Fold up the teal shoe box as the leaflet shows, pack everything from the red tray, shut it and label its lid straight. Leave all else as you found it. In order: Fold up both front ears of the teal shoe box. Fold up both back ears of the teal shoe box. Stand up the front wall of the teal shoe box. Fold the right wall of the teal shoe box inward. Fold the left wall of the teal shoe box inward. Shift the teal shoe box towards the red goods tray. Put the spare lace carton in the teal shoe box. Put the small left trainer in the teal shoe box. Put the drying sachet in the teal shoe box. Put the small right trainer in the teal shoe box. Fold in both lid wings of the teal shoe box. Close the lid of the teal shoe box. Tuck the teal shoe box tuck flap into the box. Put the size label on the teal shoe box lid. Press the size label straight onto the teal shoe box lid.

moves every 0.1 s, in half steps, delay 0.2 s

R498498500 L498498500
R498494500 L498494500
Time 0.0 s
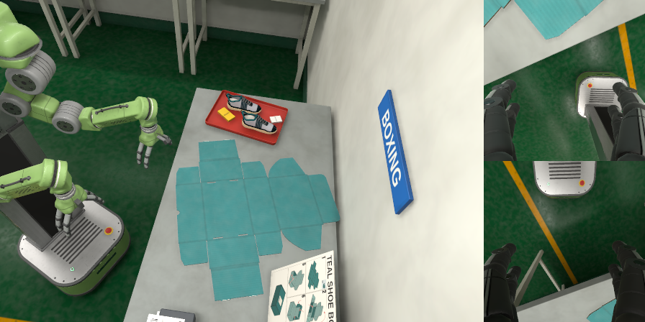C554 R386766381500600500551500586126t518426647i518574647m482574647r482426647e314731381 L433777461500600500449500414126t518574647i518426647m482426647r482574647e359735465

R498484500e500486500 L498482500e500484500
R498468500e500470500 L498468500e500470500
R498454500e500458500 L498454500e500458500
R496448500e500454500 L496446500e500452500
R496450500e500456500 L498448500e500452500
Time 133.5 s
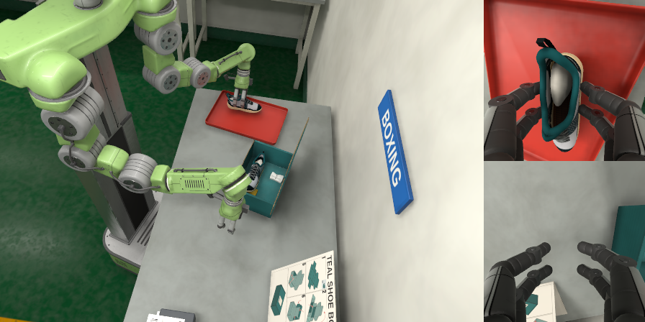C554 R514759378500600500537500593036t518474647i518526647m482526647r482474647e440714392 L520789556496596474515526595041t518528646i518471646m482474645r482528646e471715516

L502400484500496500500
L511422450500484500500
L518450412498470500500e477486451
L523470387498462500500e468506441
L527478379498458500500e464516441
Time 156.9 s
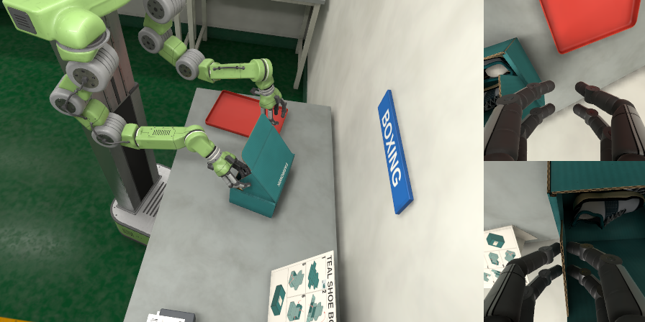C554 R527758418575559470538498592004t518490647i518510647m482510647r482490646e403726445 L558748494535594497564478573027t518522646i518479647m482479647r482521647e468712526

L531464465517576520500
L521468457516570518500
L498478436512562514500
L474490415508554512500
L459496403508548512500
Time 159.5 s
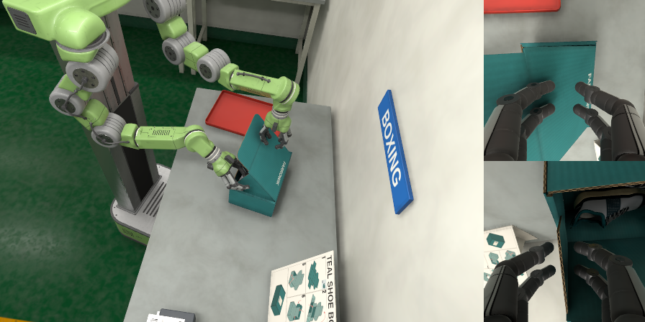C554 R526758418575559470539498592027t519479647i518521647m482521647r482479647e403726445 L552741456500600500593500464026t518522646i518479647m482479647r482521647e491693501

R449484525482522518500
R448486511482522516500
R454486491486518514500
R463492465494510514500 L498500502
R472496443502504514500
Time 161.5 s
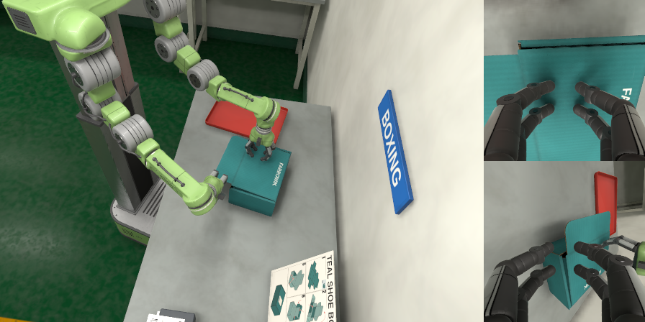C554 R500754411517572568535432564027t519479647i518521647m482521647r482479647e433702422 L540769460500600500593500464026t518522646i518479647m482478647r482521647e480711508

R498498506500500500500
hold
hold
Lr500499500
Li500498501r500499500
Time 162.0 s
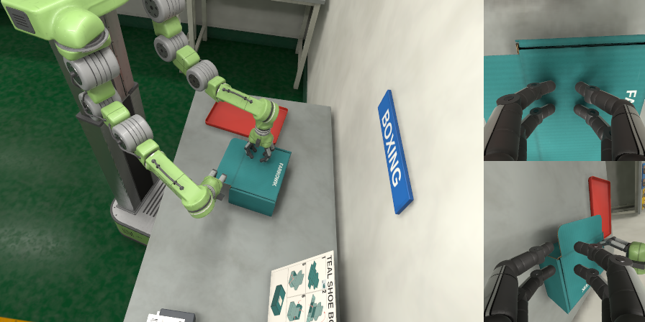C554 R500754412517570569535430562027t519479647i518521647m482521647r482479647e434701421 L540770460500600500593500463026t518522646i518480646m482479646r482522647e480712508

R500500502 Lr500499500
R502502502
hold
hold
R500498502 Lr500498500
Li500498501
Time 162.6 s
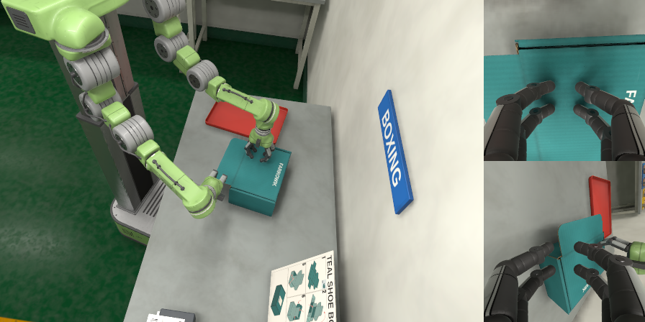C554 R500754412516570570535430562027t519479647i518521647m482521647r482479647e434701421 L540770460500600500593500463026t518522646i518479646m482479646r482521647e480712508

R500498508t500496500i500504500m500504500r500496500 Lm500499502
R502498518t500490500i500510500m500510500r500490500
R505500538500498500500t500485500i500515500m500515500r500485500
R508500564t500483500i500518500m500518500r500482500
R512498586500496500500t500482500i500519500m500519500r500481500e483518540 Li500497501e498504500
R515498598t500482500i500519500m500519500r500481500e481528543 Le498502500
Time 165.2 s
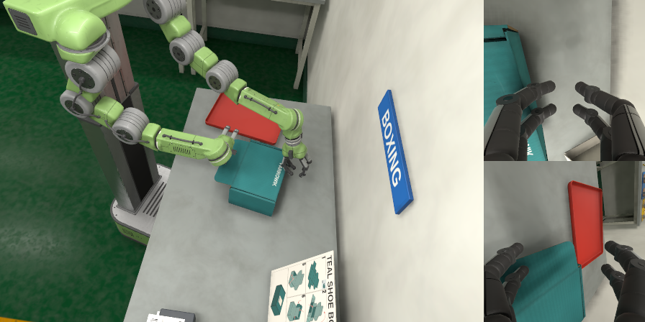C554 R507760463512570570531430565111t519437646i518563647m482562646r482438647e425713440 L580773444527593477587466464025t518522646i518480646m482482646r482521647e499705501

Li500497501m500495501
R498506502
R498518502r500496500 Li500497501m500494501
R498536502 Lm500493502
R498554502 Li500496501
R496564502r500495499 Lm500493502
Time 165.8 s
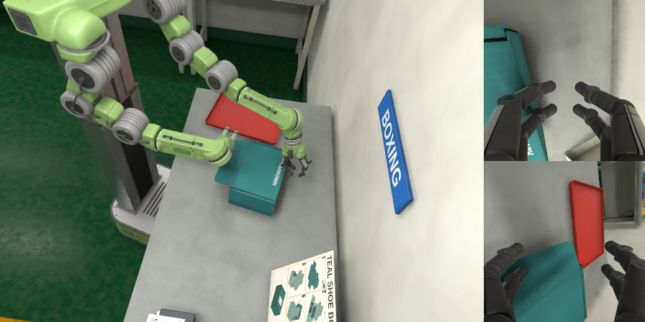C554 R507762463512570570531430565111t519437646i518563647m482562646r482438647e425714440 L580773444527593477587466464025t518522646i518480646m482482646r482521647e498705501

R498564502r500493499 Lm500493501
R502550498r500492498 Lm500493501
R512522496r500492498 Lm500492501
R518496494
R522476493498502498500 L492506502500502500500i500497500
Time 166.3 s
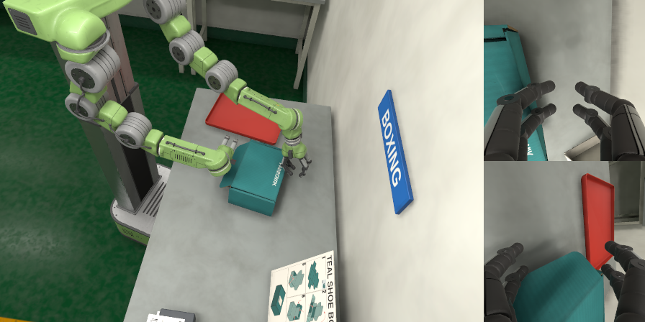C554 R507776463511570571531430564111t519437646i518563647m482562646r482437647e427718439 L580773444527593477587466464026t518522646i518479647m482481646r482521647e498705501

R522462493498506496500 Lm500491501
R522458493498508492500r500502500
R522460493498512490500r500503501
R522460493496516488500r500505501 Lm500490502
R524462495494518488500r500505501
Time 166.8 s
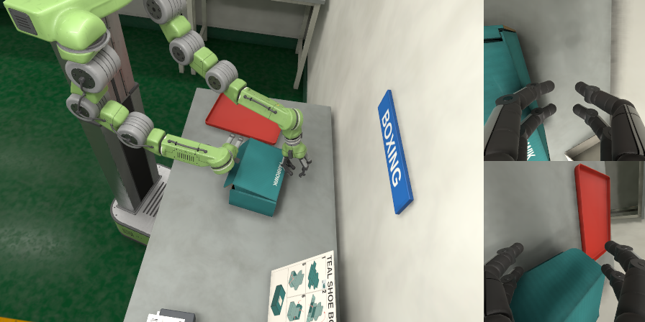C554 R513770462516570569533430563111t519437646i518563647m482562646r482431645e428717439 L580773444527593477586465464027t518522646i518479647m482481646r482521647e498705501

R524462495494520488500r500506501
R526464495496522488500r500506501 Lm500490502
R530470495496526490500
R532476495496528492500r500505502 Lm500489501
R532486493496526496500r500505502 Li500499501
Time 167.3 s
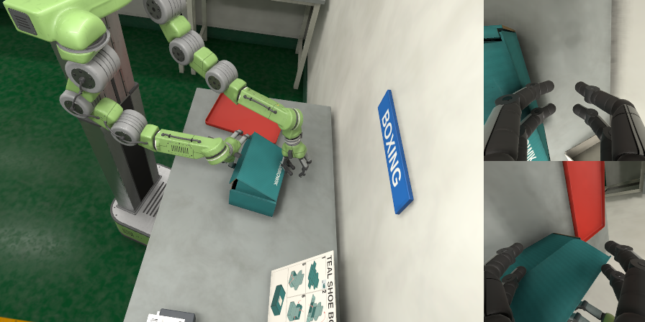C554 R519761460535571561539430559111t519437646i518563647m482562646r482435646e423717440 L580772444527593477586465464028t518522646i518478647m482480647r482521647e498705501

R530494495494518500500r500506502
R522502503486504508500 Li500500501
R512506510478492515500 Li500502500
R504506514474484519500 Li500502499
R496508516473484521500m500498501r500506501 Lm500490502
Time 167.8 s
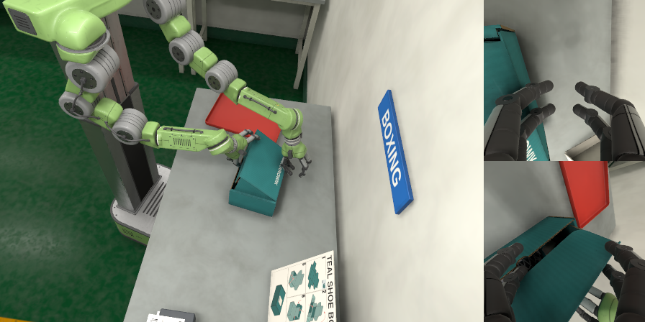C554 R527760459541576550550435558111t519437646i518563647m482564646r482436646e424716441 L580772444527593477586465464029t518522646i518477648m482479646r482521647e498705501

R490510518469486521500m500495502
R486512518469492521500m500495502r500506501 L494500510504496500500m500492502
R484514514467498523500 L495484526510488498500
R484516510469502523500m500496501r500504501 L493468542514482494500m500494501
R484516508471502521500r500502501 L490460560512484494500m500496500
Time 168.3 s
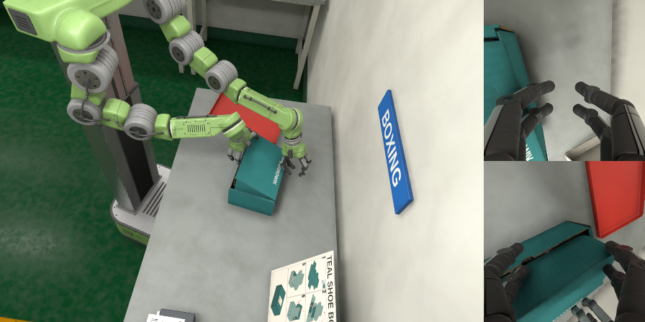C554 R525763462522592532553461575110t519437646i518563647m482565646r482439647e433711443 L580772446528594479587466465027t518522646i518479647m482476648r482521647e498705501

R486518508473502521500m500496501r500498499 L486462578510488496500m500505499
R490514506476502519500m500496501r500496499 L482468594m500508498
R492512504478500515500r500496499 L477474603502498504500
R494512504480500513500 L469478603504500512500
R494514504484500512500 L463482599507500520500
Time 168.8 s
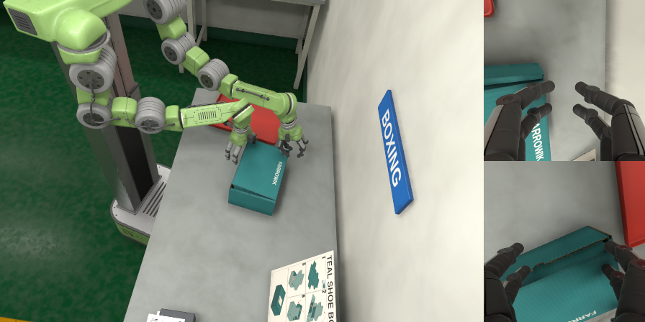C554 R522767463505600507560492580110t519437646i518563647m482563647r482439647e442707449 L576763468532594490590466472027t518522646i518479647m482477647r482521647e488711512

R496514502486500512500 L458488593509500524500
R496512500486500510500 L460490579509500524500
R498508500490500506500 L469492557506500518500
R496504500494500504500 L481496535504500512500
R496498500 L490500514
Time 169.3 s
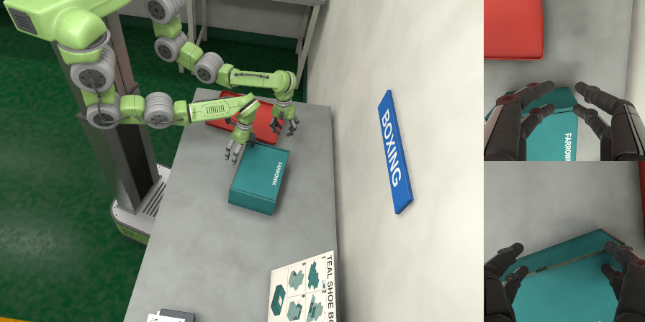C554 R521770464496600495560506580110t519437646i518563647m482562647r482438647e447705452 L567760488517598494594482470027t518522646i518479647m482478646r482521647e485711520

R496488500
R498470498m500499500 L498498500
R498460500m500501500
R496466500m500502499
R496478500
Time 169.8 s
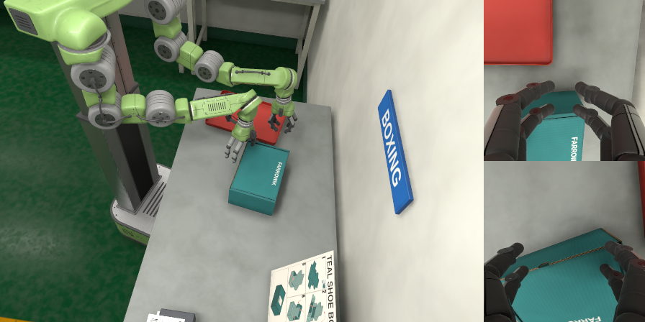C554 R521766463495600493560508580111t519437646i518563647m482560647r482438647e448703452 L565760492513599496594486470027t518522646i518479647m482478646r482521647e485710521

hold
Rm500501500
R498498498
hold
hold
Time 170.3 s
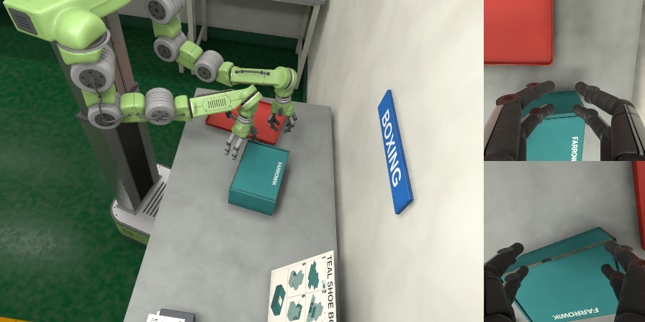C554 R521762464495600493560509580111t519437646i518563647m482563646r482438647e449701452 L565760492513599496594486470027t518522646i518479647m482478646r482521647e485710521

hold
hold
R496498498
R494498498 L496498498
hold
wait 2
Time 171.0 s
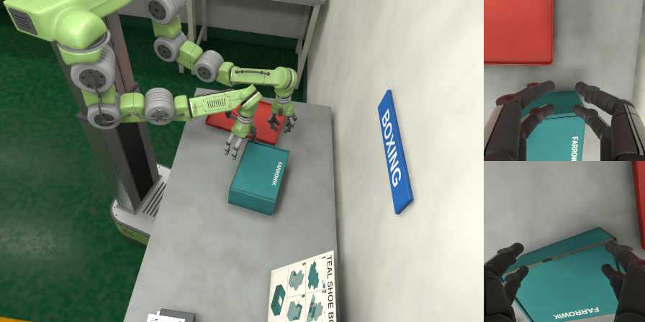C554 R521762463495600493560509580111t519437646i518563647m482563647r482438647e448701452 L565760492513599496594486470027t518522646i518479647m482478646r482521647e485710521

B500499499
B498491494
B495478485
B491464476
B488453468
B485445463
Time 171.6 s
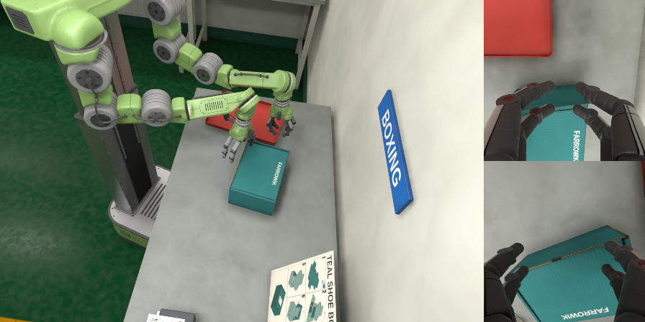C554 R516762454494600493563510577111t519437646i518563647m482563647r482438647e441701444 L561760480513599495593486467027t518522646i518479647m482478646r482521647e481710511

B484441460
B484441459
B486444461
B487450466
B490460472
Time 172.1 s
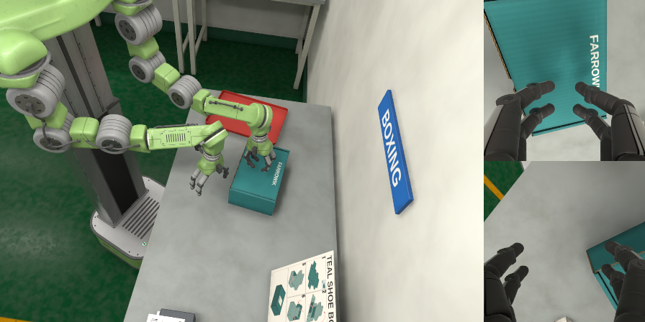C554 R490762416494600495572508569111t519437646i518563647m482563647r482438647e419701421 L538759436513599494588486455027t518522646i518479647m482478646r482521647e466710483

R502500504 B493472480
B496485489
hold
hold
hold
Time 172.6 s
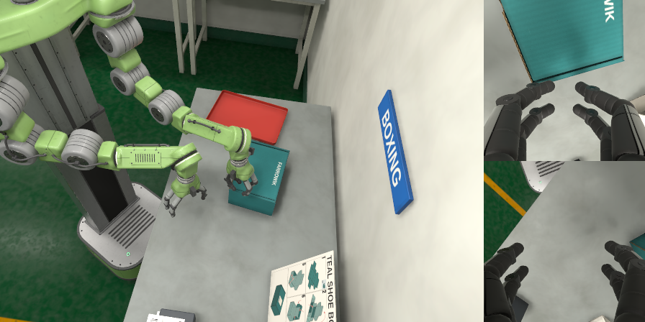C554 R473762396494600495577508563111t519437646i518563647m482563647r482438647e401701404 L523759413512599493584486448027t518522646i518479647m482478646r482521647e453710462

hold
hold
hold
hold
hold
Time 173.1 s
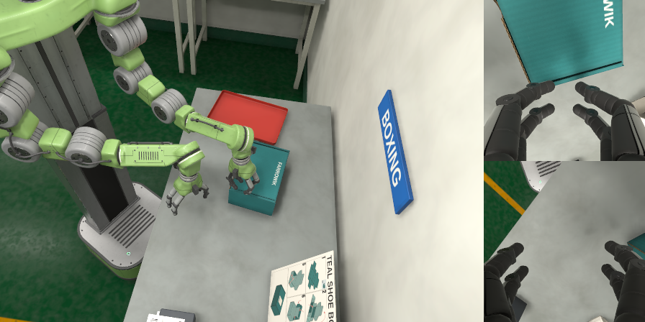C554 R475762398493600495577509563111t519437646i518563647m482563647r482438647e401701404 L524760415512599493584486448027t518522646i518479647m482478646r482521647e454710462

hold
R500500500t500501500 Lr500499500
R494498486500504498500t500507500i500494500m500494500r500506500 L508498504494496504500t501496500i500505500m500505500r500495500
R487498468502510496500t500512500i500488500m500488500r500511500 L520496505486492510500
R478498439504520494500t500511500i500488500m500488500r500511500 L542496511472488519500t500496500i500505500r500495500
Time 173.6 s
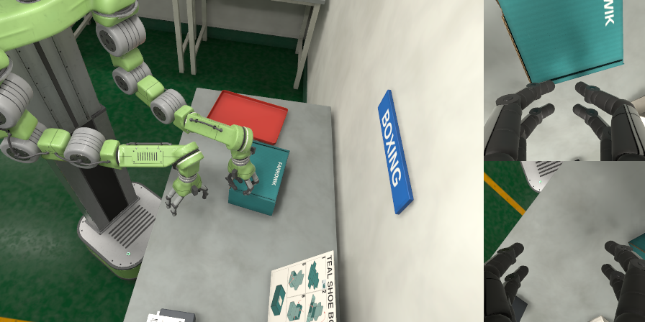C554 R474762397493600495577509563110t519437646i518563647m482563647r482438647e401701404 L524760414512599492584486448027t518522646i518479647m482479646r482520647e453710462

R472500411506530490500t500508500i500488500m500488500r500511500 L560496514461482525500t500496500i500505500m500505500r500495500
R467500389508538488500i500488500m500488500r500511500 L572496518455478529500t500496500m500504500
R465500381506540488500t500504500i500488500m500488500r500512500 L571494520457478529500t500498500i500504499m500504499r500496499
R463500377504540486500t500505500i500488500m500488500r500512500 L552494517467484523500t500490496i500515494m500515494r500485494
R461500377504540486500t500508500i500488500m500488500r500512500 L532494511478488513500t500498500i500503499m500503499r500497499
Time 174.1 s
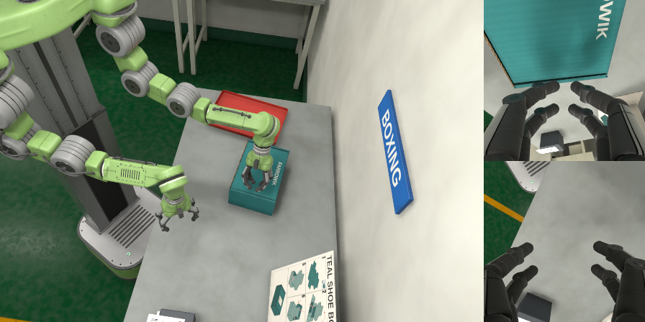C554 R468762373502600501592498539077t519451646i518544647m482543647r482456647e393703396 L540759417493592460594493467012t519515646i518486646m482486646r482513647e471703468

R459500377502542486500t500509500i500488500m500488500r500512500 L512496506490494504500t500493497i500510496m500510496r500490496
R459502377502542484500t500509500i500488500m500488500r500512500 L500496500496498500500t500504502i500493503m500494503r500507503
R459504377500540484500t500511500i500488500m500489500r500512500
R463506381499536480500t500512500i500495500m500495500r500506500 Lt500504502
R465512391497526466500t500512500i500495500m500495500r500505500
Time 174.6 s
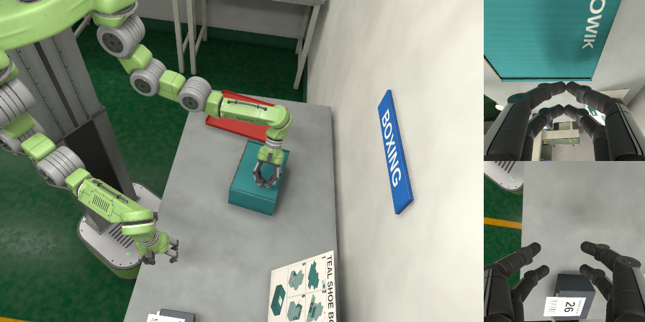C554 R459762343515599501599485505051t519462646i518529647m482528647r482471647e388705388 L544758418489586451596496472002t519510645i518493644m482491645r482508645e476701470

R467514403495516452500t500502500m500498500 Lr500501500
R466516411492506440500t500507498i500484496m500484496r500515496
R468514415490502432500t500502500i500499500m500499500r500501500
R468516417490500430500t500504500
R472516419490500434500i500502500m500502500r500498500
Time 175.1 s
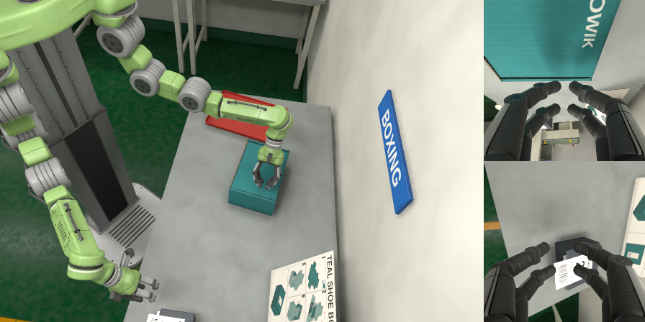C554 R452766316551586496585449490026t519475646i518517645m482517645r482483645e378711383 L544758418489586451596496472010t519513646i518488646m482487647r482513647e476701470

R478514435491502448500t500502501i500504501m500504501r500497501
R487510456493502466500r500498500
R493504480496500482500
Ri500501500m500501500 L498498504
hold
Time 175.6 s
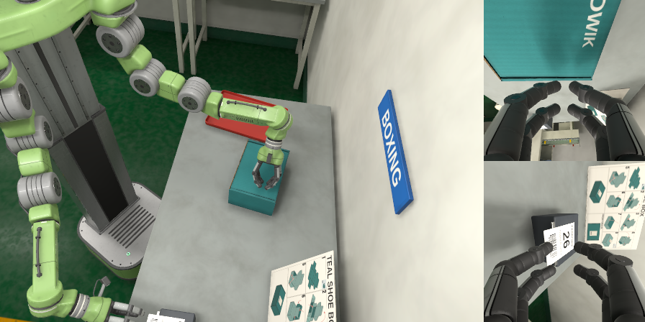C554 R447768299583554491554416493028t519478647i518521647m482521647r482479646e371720378 L544758418490586451596496472010t519513646i518488646m482487647r482513647e476701470

hold
hold
hold
L498500498
R500500502
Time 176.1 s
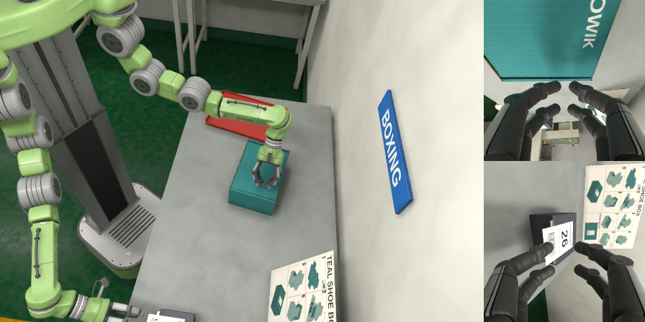C554 R447768299584553490553415494028t519478647i518522646m482522646r482478646e370720377 L544758418490586451596496472010t519513646i518488646m482487647r482513647e476701470

R500500502
L498498502
hold
hold
R498510500500502492500
R498526500498500482500
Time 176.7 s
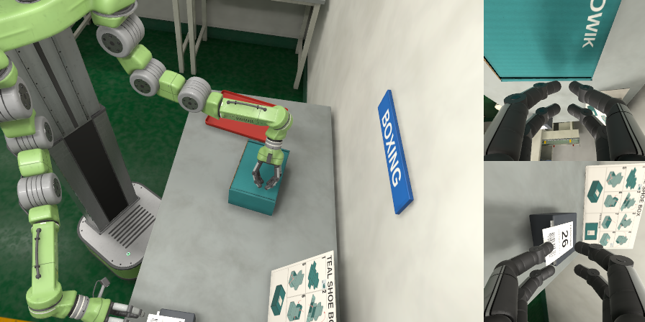C554 R447768299584553491553415494028t519478647i518522646m482522646r482478646e371720377 L544758418490586451596496472010t519513646i518488646m482487647r482513647e476701470

R496546500497498470500
R498554500495500462500
R502552498495502466500
R508540498497502474500
R518522498498500486500
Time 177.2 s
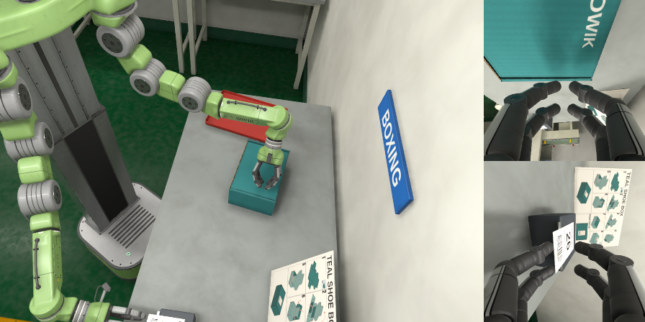C554 R448778299594533490533406496028t519478647i518522646m482522646r482478646e370725374 L544758418490586451596496472010t519513646i518488646m482487647r482513647e476701470

R526510499
R528502499
R522502501
R512500502
hold
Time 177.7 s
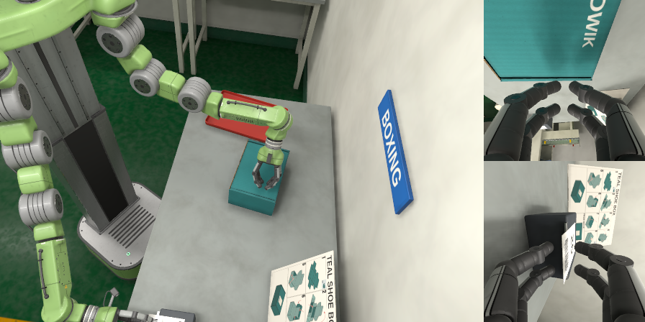C554 R454783298596524489524403497028t519478647i518522646m482522646r482478646e373726367 L544759418490586451596496472010t519513646i518488646m482487647r482513647e476701470

hold
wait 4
R498496502
hold
hold
hold
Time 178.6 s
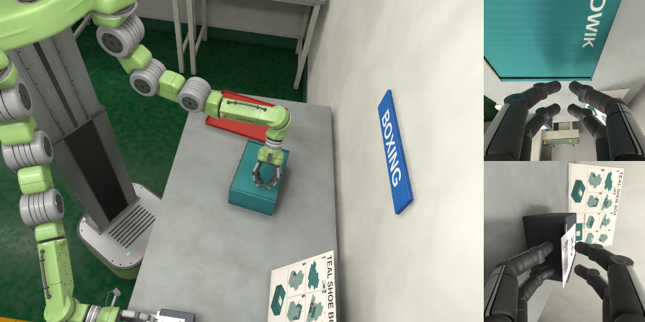C554 R455783298596525489525403497028t519478647i518522646m482522646r482478646e374726367 L544759418490586451596496472010t519513646i518488646m482487647r482513647e476701470

Rt500506499i500495500m500495500r500505500
hold
Rt500506500
Rt500504500i500495500m500495500r500505500
Rt500504500i500495500m500495500r500505500
Rt500505500i500495500m500495500
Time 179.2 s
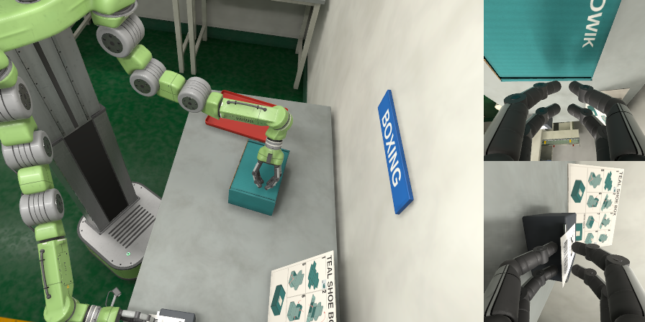C554 R455782298596525489524403497017t519484646i518517646m482517646r482482646e374726367 L544759418490586451596496472010t519513646i518488646m482487647r482513647e476701470

Rt500505500i500495500m500495500r500505500
Rt500504500i500495500m500495500r500505500
Rt500505500i500495500m500495500r500505500
Rt500505500i500495500m500495500r500505500
Rt500505500i500495500m500495500r500505500
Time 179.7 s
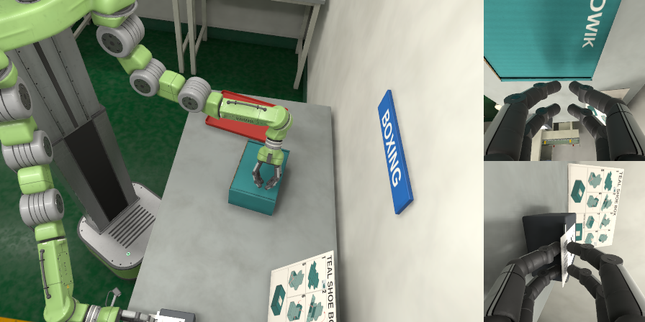C554 R455782298596525489524403497004t519491646i518510647m482510647r482489647e374726367 L544758418490586451596496472010t519513646i518488646m482487647r482513647e476701470

Rt499500500i500499500m500498500r500503500
Rt500504498i500494497m500494497r500505497
Rt500508496i500488494m500489494r500510495
Rt500511494i500485492m500485492r500513493
Rt500510495m500486493
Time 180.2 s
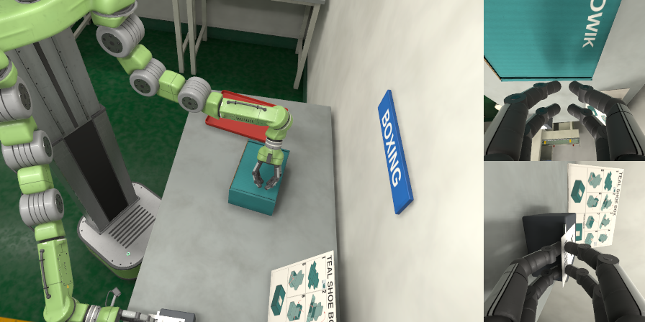C554 R455782298596525489524403498000t519494647i518507646m482507646r482494646e374726367 L544758418490586451596496472010t519513646i518488646m482487647r482513647e476701470

hold
hold
hold
hold
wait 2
R498494502
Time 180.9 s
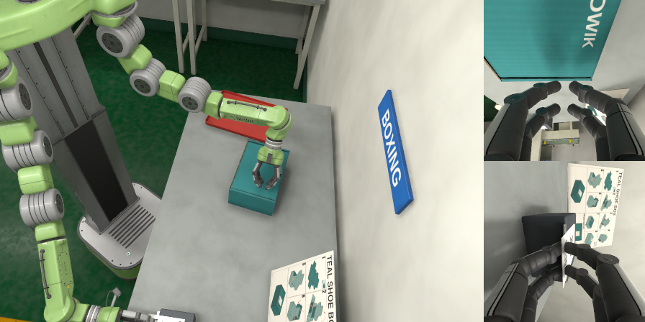C554 R455782298596524489524403498000t519495646i518506646m482506646r482494646e374726367 L544759418490586451596496472010t519513646i518488646m482487647r482513647e476701470

R498484502
R498470502500500502500
R496460502500500504500 L498498502
R496446502502500512500
R500432502503500526500
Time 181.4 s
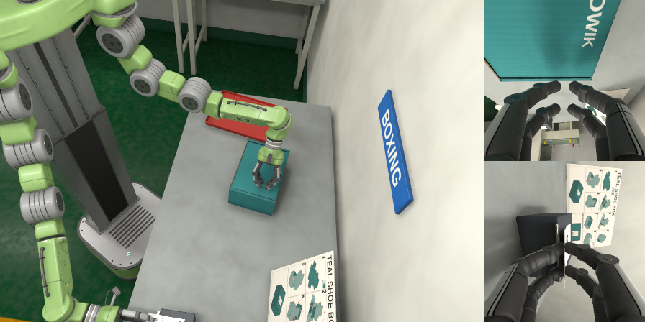C554 R455779298596526489526403497000t519495646i518506646m482506646r482494645e373726369 L544759418489586451596496472010t519513646i518488646m482487647r482513647e476701470

R502420502503500536500
R502418500505500538500
R504420500505500538500
R504424502505500538500
R510434514505500532500r500511495
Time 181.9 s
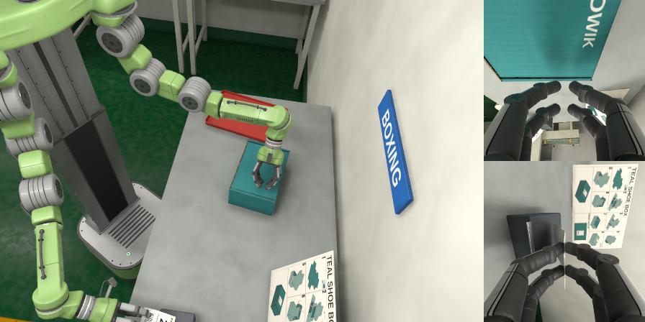C554 R455761298586551490550414495000t519495646i518506646m482506646r482494645e373720375 L544758418489586451596496472010t519513646i518488646m482487647r482513647e476701470

R521450531505502526500
R535468555502502518500
R548484577502502508500
R556494593500502502500
R561498596500504500500
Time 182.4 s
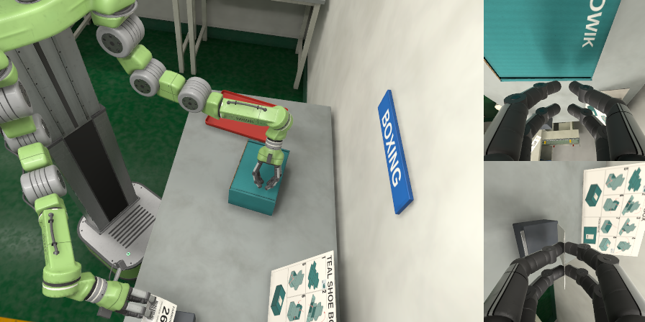C554 R460748306571570491569428491000t519495646i518506646m482506646r482494645e377712377 L544759418490586451596496472010t519513646i518488646m482487647r482513647e476701470

R561498596
R560500594502502498500
R560500594500502498500
R560500594500504498500
R558500595
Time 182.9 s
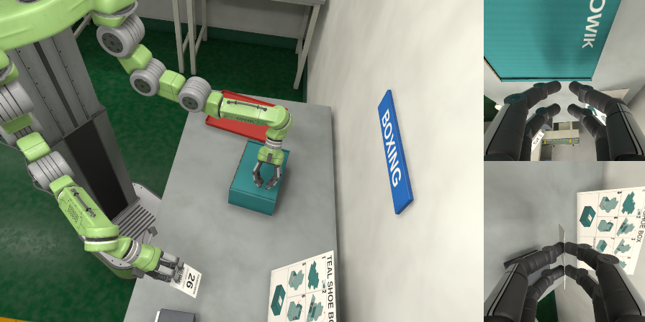C554 R477748331571570488569429489000t519495646i518506646m482506646r482494645e377714390 L544759418489586451596496472010t519513646i518488646m482487647r482513647e476701470

R558500595502504500500
R558498595
R560498594500504498500
R558500595
R558500595500502500500
